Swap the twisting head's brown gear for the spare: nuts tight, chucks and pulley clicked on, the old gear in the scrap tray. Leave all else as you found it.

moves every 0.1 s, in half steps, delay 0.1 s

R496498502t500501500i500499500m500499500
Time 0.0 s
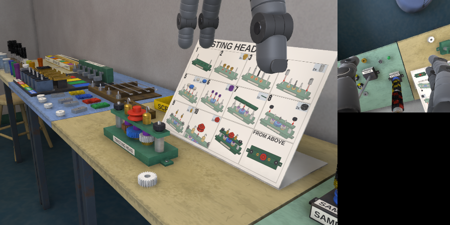C518 R515507335500600501474499597152t500408677i515590678m485590678e458408240

R493498510500494500500t500509500i500491500m500491500
R484500523500482500500t500512500i500488500m500488500
R474502540500470500500t500511499i500489499m500489499
R467502553500460500500t500508499i500490499m500490499
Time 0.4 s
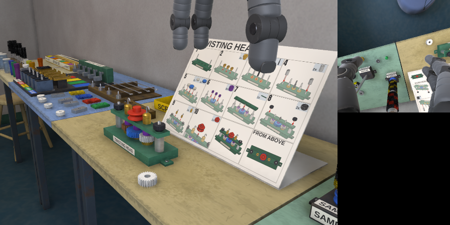C518 R514508338500600501466499594139t500418677i515580679m485580679e458407241

R460502567500448500500t500507500i500489500m500489500e507482542
R453506577500438500500t500506500i500488500m500488500e506478551
R447506585500432500500t500506500i500489500m500489500e509480556
R445506588500430500500t500507500i500495500m500495500e512484560
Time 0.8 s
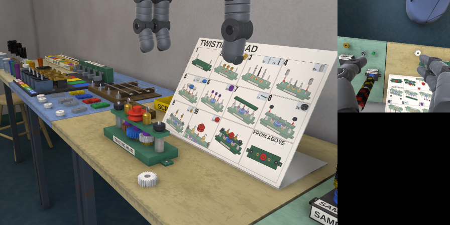C518 R505509352500600500432500573117t500427677i515566678m485566678e459403250

R446506587500432500500t500508500i500497500m500497500e510482561
R446506589502430501500t500499500e508482565
R446506589502430501500t500505501i500491500m500491500e507484566
R445506588502430501500t500502500i500499500m500499500e506486568
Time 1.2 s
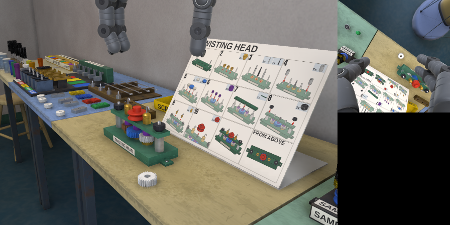C518 R494511371500600499405500531107t500432677i515562678m485562678e461398265

R448506583502434501500t500508500i500496500m500496500e505488565
R452506578502438501500t500502499i500504500m500504500e502488563
R460504567502446501500i500503500m500503500
R466502555502456501500
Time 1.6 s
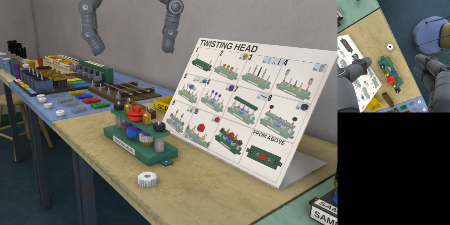C518 R484513388500600499401500484099t500438677i515559678m485559678e460394281

R473502542502468501500
R480502528500478500500
R488500516501488498500
hold
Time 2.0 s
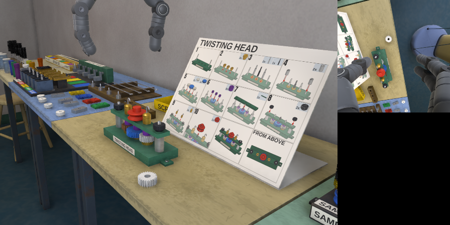C518 R479514395500600499407500462102t500437676i515561678m485561678e460393289

hold
hold
hold
R498496503
R497494505
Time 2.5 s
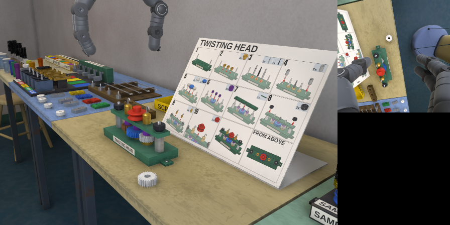C518 R479514396500600500408500462102t500437676i515561678m485561678e460393289

R495496504
hold
hold
hold
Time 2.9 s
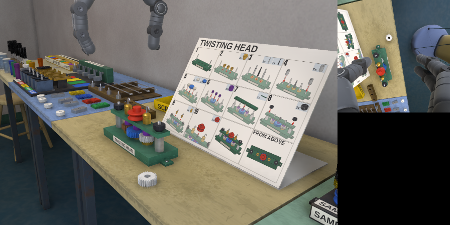C518 R478513396500600500408500462102t500437676i515561678m485561678e460393290

B502500506
B506500520
B511500538
B514501552
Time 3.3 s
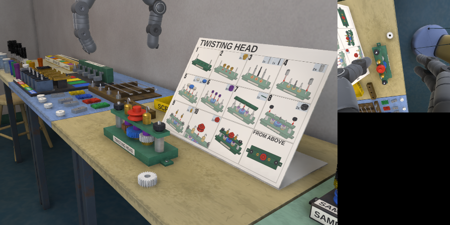C518 R478513402500600500409501458102t500437676i515561678m485561678e463393293

B517501560
B517501559
B514500549
B509500534
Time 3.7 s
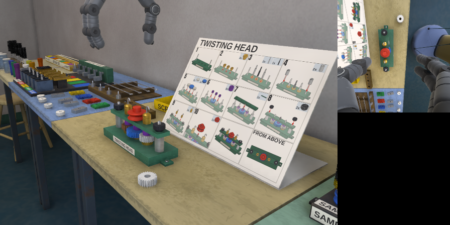C518 R475514426500600500417500444102t500437676i515561678m485561678e477393315

hold
hold
hold
hold
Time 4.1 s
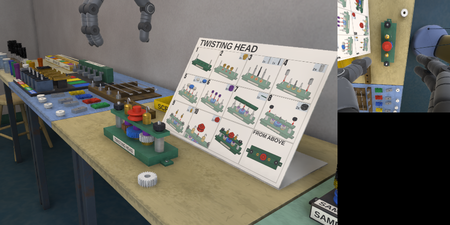C518 R473513431500600500420500441102t500437676i515561678m485561678e481392323

hold
hold
hold
hold
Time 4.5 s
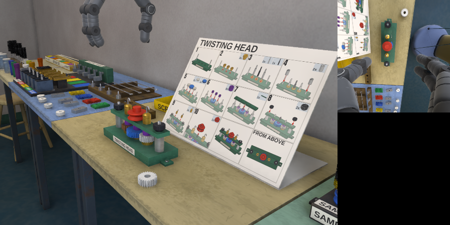C518 R473513432500600500420500441102t500437676i515561678m485561678e481393324

E490500
E466500
E439500
E424500
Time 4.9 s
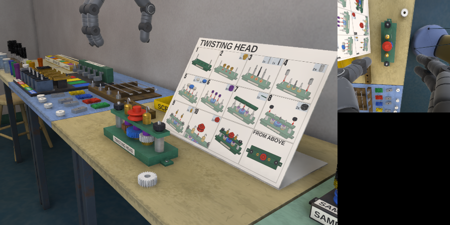C518 R473513431500600500420500441102t500437676i515561678m485561678e481393323

E431500
hold
hold
hold
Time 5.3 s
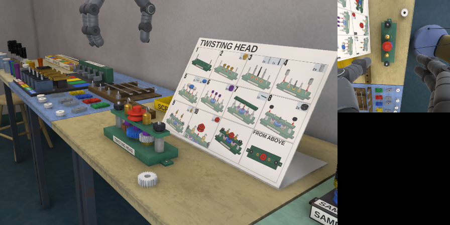C518 R473513431500600500420500441102t500437676i515561678m485561678e481393323

hold
hold
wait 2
R511502509t500508500i500493500m500493500
R523508516t500513500i500488500m500488500
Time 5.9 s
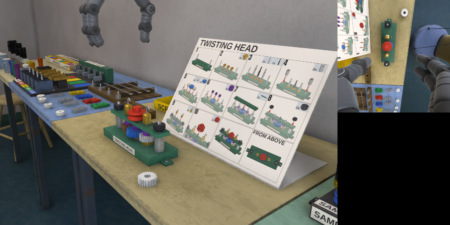C518 R473513432500600500420500441102t500437676i515561678m485561678e481393323

R529526518500498500500i500488500m500488500
R526548515t500507500i500488500m500488500
R519570511t500504500i500488500m500488500e533532530
R511582509t500511500i500488500m500488500e534536533
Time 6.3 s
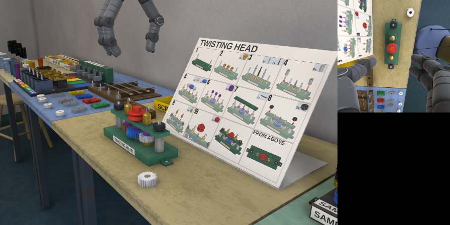C518 R479521435500600500420500440075t500450676i515547678m485547678e485396328

R504586505t500511500i500495500m500495500e537540532
R500580500t500505500i500495500m500495500
R498566499500500500500t500506499i500493499m500493499
R496552500t500503500i500497500m500497500
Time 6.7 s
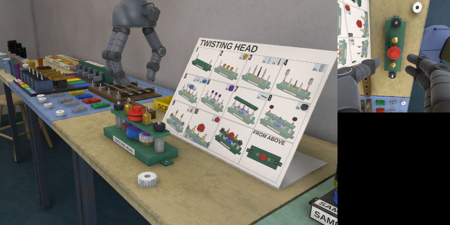C518 R481539436500600500420500440057t500459676i515538678m485538678e492403334

R497536501t500509499i500494499m500494499
R497524501t500500501i500502500m500502500
R497510501
hold
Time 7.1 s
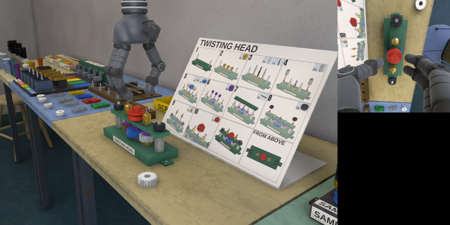C518 R481546436500600500420500440048t500464676i515534678m485534678e496408338

Rt500499500
hold
R497500501
R499514502e504506509
R500532500
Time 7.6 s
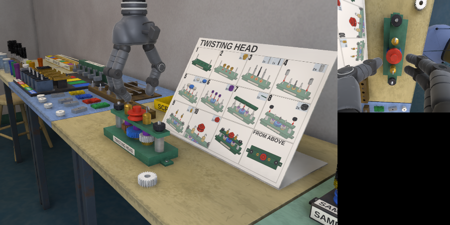C518 R481547436500600500420500440052t500462677i515536678m485536678e496409338

R499544502
R500548500
R498538499501498498500
R497526501
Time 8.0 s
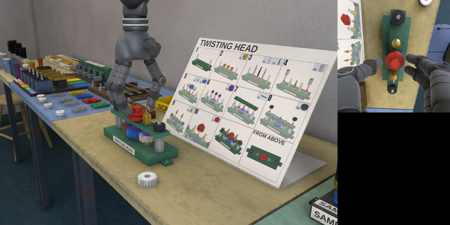C518 R481557436500600500420499440052t500462677i515536678m485536678e499413342

R497510501
R497502501
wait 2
Rt500509500i500492500m500492500
R497500501t500511500i500489500m500489500
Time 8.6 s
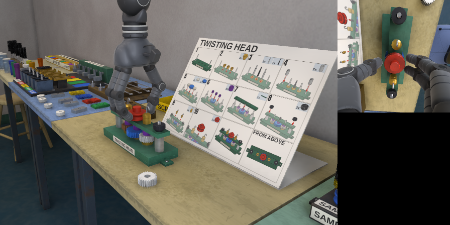C518 R481559436500600500420500439052t500462677i515536678m485536678e501415343

Rt500501499i500500501m500500501
Rt500507498i500496499m500495499
Rt500519493i500488496m500486496
Rt500530488i500478492m500476492
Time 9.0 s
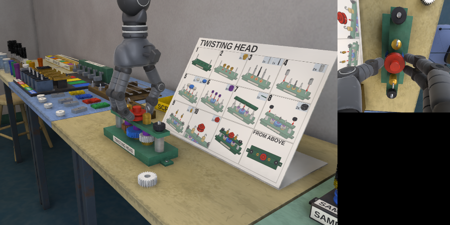C518 R481559436500600500420500439043t500467676i515532678m485533678e501415343

R497496501t500528489
R497490501t500529489i500477493m500474492
R497484501e492492498
R497482501
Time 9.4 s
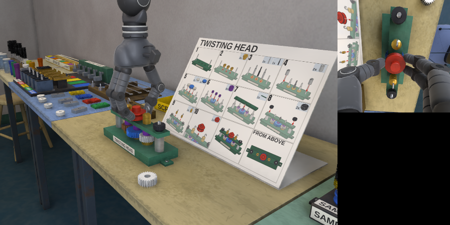C518 R481559436500600500420500439038t500470675i515530677m485532678e501415343

R497476501
R497476501
R499478502
R499478502
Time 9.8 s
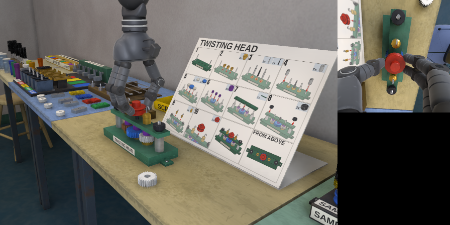C518 R481555436500600500420500439038t500470676i515530677m485532678e499413341

R497482501
hold
hold
hold
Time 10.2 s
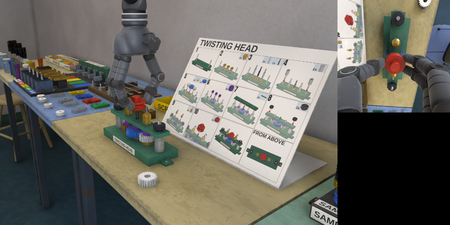C518 R481552436500600500420500439038t500470676i515530677m485532678e498411340

R494482503t500524491i500481494m500479493
R487466507t500521493i500484496m500481495
R472458514t500519494i500486496m500482495e479478504
R453460522t500517495i500487497m500483496e474478517
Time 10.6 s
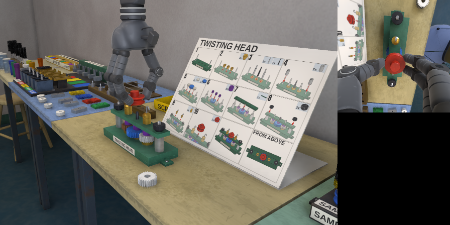C518 R479548437500600500420500439039t500470676i515530678m485532678e497410340

R432472535t500516496i500488497m500484496e475486536
R419488542500502500500t500515496m500485496e479496553
R413510545i500489497m500486496e483506566
R414528543e486516573
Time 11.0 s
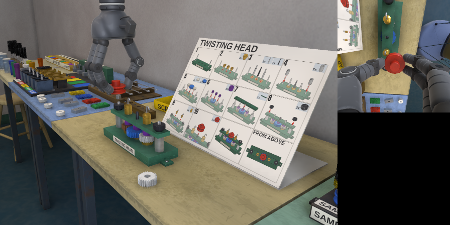C518 R465544444501600500420501440039t500469676i515530678m485532678e491406347

R418548539t500515496i500490498e492528578
R429560536t500514496e499538580
R442572529e505546576
R455582523e508554571
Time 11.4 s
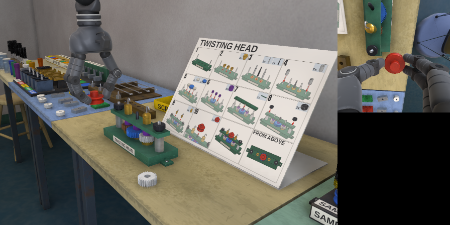C518 R449555452500600500420500440039t500469676i515530678m485532678e488410363

R472582514e512554560
R482574508e515552547
R489560503e513542535
R495546502500500500500
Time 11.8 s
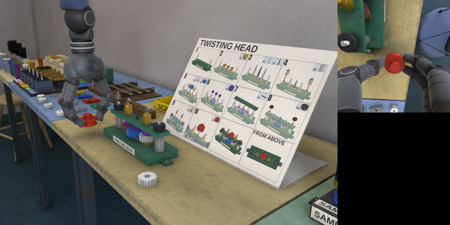C518 R444572454500600500420500440039t500469676i515530678m485532678e489420377

R497530501i500491497m500487496
R497518501
R497508501
Ri500491498
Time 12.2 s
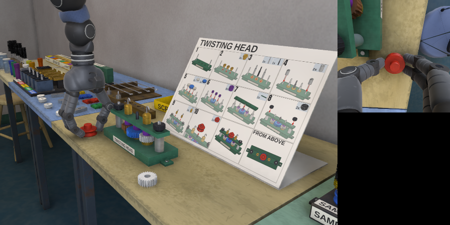C518 R443578455500600500420500440039t500469676i515530677m485532678e491426381

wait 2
Rt500507498i500495499m500493498
R498498499t500499500i500499500m500499500
R498496499t500498500i500501500m500501500
R500492500t500498500i500503500m500503500
R499478502t500497500i500504500m500504500
R497462501
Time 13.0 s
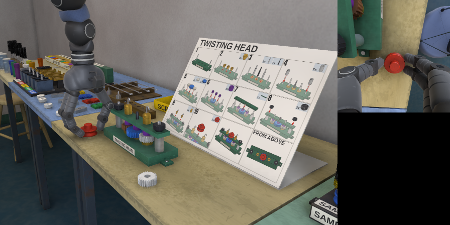C518 R444577455500600500420500440044t500466676i515532678m485534678e491425380

R498444499t500497500i500502500m500501500
R503430499i500502500e488458464
R516416495e488450447
R531410490e494452437
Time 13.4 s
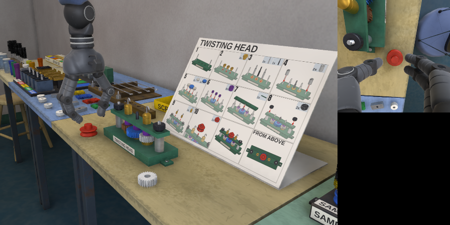C518 R444565454500600500420500440050t500463676i515535678m485536678e489419375

R555422483e506462428
R575440478e513472429
R584464474e518486436
R581478475e521496447
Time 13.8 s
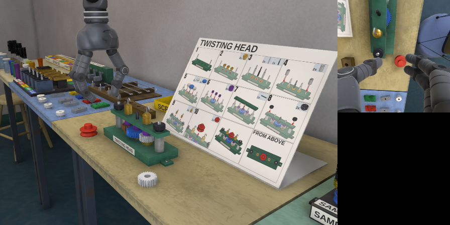C518 R458550450500600500420500440050t500463676i515535678m485536678e489410360

R569494479e520504461
R555500485e517506473
R539504488e512506484
R525502493e508504491
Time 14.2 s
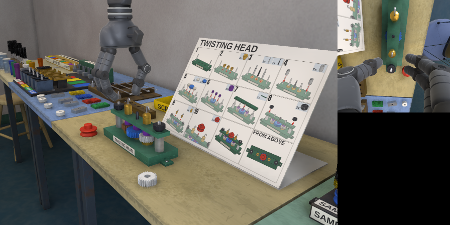C518 R472549446500600500420500440050t500463676i515535678m485536678e493410351

R511500497e505504496
R501498498500500500500e503502499
hold
R497498501
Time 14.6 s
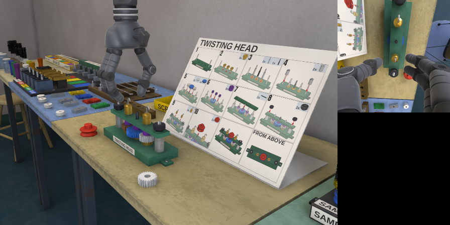C518 R474550445500600500420500440050t500463676i515535678m485536678e494410349

R497500501t500504500i500496500m500496500
R497510501t500512500i500489500m500489500
R497524501t500512500i500489500m500489500
R497534501t500503500i500498500m500498500
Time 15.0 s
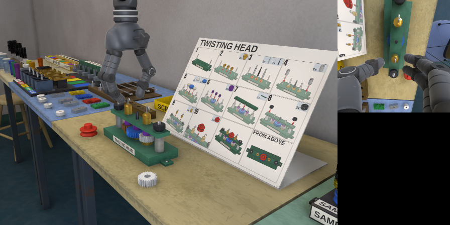C518 R474552445500600500420500440037t500470677i515529678m485530678e494410349

R497534501t500504499i500497500m500497500
R497526501t500503500i500497500m500497500
R497518501
R497510501t500501500i500499500m500499500
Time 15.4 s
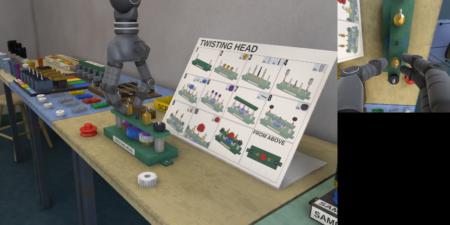C518 R474558445500600500420500440027t500475676i515525678m485525678e497415352

R497502501t500506498i500495499m500495499
Rt500501500i500498500m500498500
Rt500504499i500497499m500497499
Rt500501501i500498501m500498501
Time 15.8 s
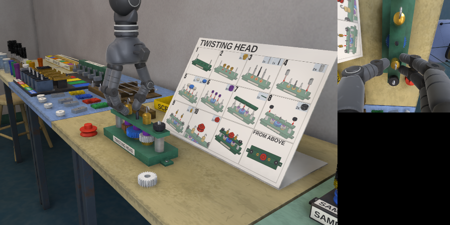C518 R474559445500600500420500440020t500479676i515521677m485522677e497416353

Rt500503501i500497501m500497501
Rt500503501i500497501m500497501
Rt500504500i500495500m500495500
Rt500505500i500494500m500495500
Rt500505500m500494500
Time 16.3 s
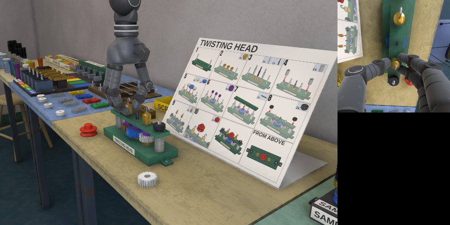C518 R474559445500600500420500440013t500482676i515518678m485518678e497415353

Rt500499500i500494500m500500499
Rt500504498i500496498m500496498
Rt500511495i500493496m500491496
Rt500516493i500491495m500488496
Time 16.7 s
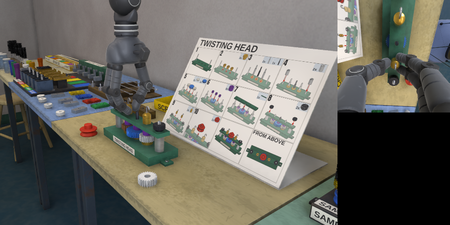C518 R474559445500600500420500440010t500482677i515514679m485517678e497415353

Rt500512495i500493497m500491497
R497492501m500490497
R497488501
R497486501t500511495i500493497
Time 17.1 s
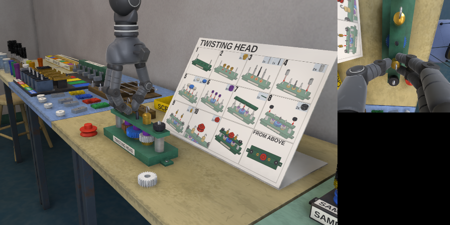C518 R474559445500600500420500440007t500485676i515513677m485516678e497415353

R497484501t500513495i500492497m500489496
Rt500514494i500491496m500487495
Ri500490496
Rt500514494
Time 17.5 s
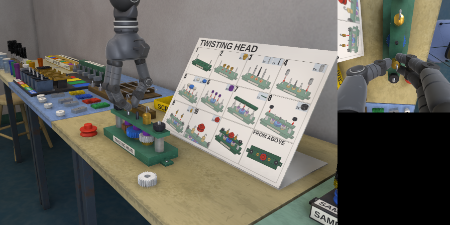C518 R474557445500600500420500440007t500485676i515513677m485516678e497414352

Rm500486494
R497494501t500513494i500491497m500488495
R497480501t500510496i500494498m500490496e491488495
R495464504t500508497i500495499m500492497
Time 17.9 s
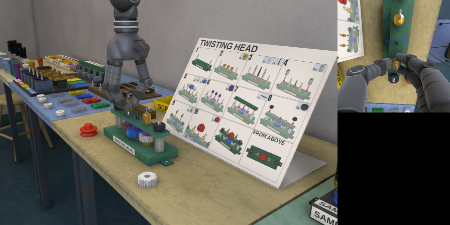C518 R474557445500600500420500440006t500485676i515513677m485516678e497414352

R484454521t500507498i500496499m500493498
R474456543t500506498i500497499m500494498
R461472565t500505498
R452492581i500498499m500494498e468504576
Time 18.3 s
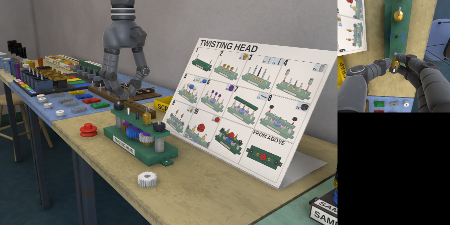C518 R472549449500600500420500440008t500485676i515513678m485516678e493410353

R450520584t500505498
R454544577501500498500m500495498
R463570562t500504498
R472582546e502556574
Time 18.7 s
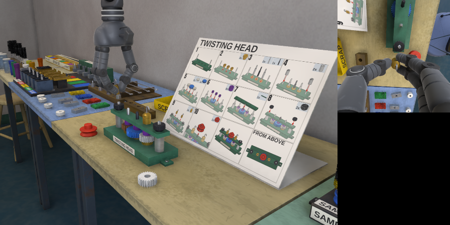C518 R462552466500600499420500440008t500485676i515514678m485516678e487414371

R482586529e508554559
R487580515i500498499
R493566508
R496552502
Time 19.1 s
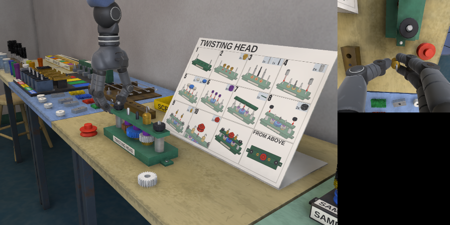C518 R458570473500600499420500440008t500484676i515514678m485516678e488424384

R500532500t500504499
R498518499
R497506501
R497502501
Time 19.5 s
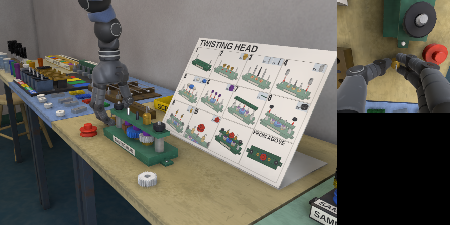C518 R458578474500600500420500440009t500484677i515514678m485516678e490430387

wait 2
R497498501t500503499i500499500m500497499
Rt500501500i500499500m500499500
R497498501t500499500i500501500m500501500
Rt500498500i500502500m500502500
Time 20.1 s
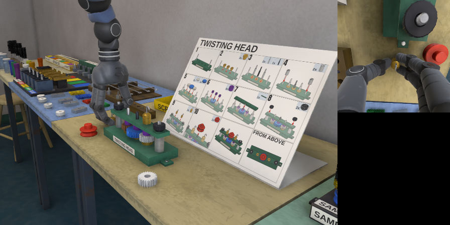C518 R458578474500600500420500440009t500483677i515514678m485516678e490430387

Rt500497500i500504500m500503500
Rt500495500i500505500m500504500
Ri500506500m500505500
hold
